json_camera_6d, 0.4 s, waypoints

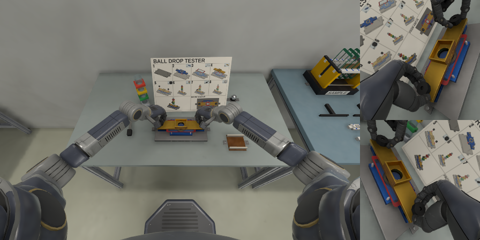R 113 16 791, -1 56 83, -54 -70 46, 22, tips 14 28 124, 24 64 125, 6 66 125, -10 42 56, -22 42 51. L -105 12 793, 0 55 83, -60 67 -45, 21, tips 20 -27 125, 23 -66 126, 6 -60 124, -10 -41 57, -22 -41 51. Base. Head 0 56. Camera 735, 0 -56 -83
{"right": {"position": [0.113, 0.016, 0.791], "rotation": [-0.839, 0.449, -0.307, -0.544, -0.699, 0.464], "gripper": 0.022, "thumb": [0.014, 0.028, 0.124], "index": [0.024, 0.064, 0.125], "middle": [0.006, 0.066, 0.125], "ring": [-0.010, 0.042, 0.056], "little": [-0.022, 0.042, 0.051]}, "left": {"position": [-0.105, 0.012, 0.793], "rotation": [0.804, 0.495, -0.330, -0.595, 0.669, -0.445], "gripper": 0.021, "thumb": [0.020, -0.027, 0.125], "index": [0.023, -0.066, 0.126], "middle": [0.006, -0.060, 0.124], "ring": [-0.010, -0.041, 0.057], "little": [-0.022, -0.041, 0.051]}, "base": [0.000, 0.000, 0.000], "head": [-0.001, 0.978]}

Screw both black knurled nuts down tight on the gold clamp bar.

{"right": {"position": [0.113, 0.016, 0.791], "rotation": [-0.854, 0.429, -0.295, -0.521, -0.710, 0.474], "gripper": 0.008, "thumb": [0.019, 0.057, 0.113], "index": [0.022, 0.052, 0.121], "middle": [0.005, 0.053, 0.120], "ring": [-0.010, 0.042, 0.056], "little": [-0.021, 0.041, 0.052]}, "left": {"position": [-0.104, 0.013, 0.793], "rotation": [0.782, 0.518, -0.346, -0.623, 0.650, -0.434], "gripper": 0.006, "thumb": [0.008, -0.051, 0.115], "index": [0.022, -0.050, 0.121], "middle": [0.006, -0.056, 0.122], "ring": [-0.010, -0.044, 0.055], "little": [-0.021, -0.041, 0.052]}, "base": [0.000, 0.000, 0.000], "head": [-0.001, 0.977]}
